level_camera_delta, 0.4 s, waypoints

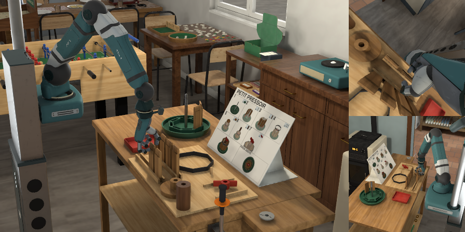R -78 895 1925, 54 80 27, -72 60 -35, 9, tips 13 32 114, 17 73 107, 6 40 64. Base. Camera 1882, 0 37 93, 100 0 0

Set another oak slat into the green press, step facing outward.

R503517502500500500501t499499501i500500500m500500501 B500500500
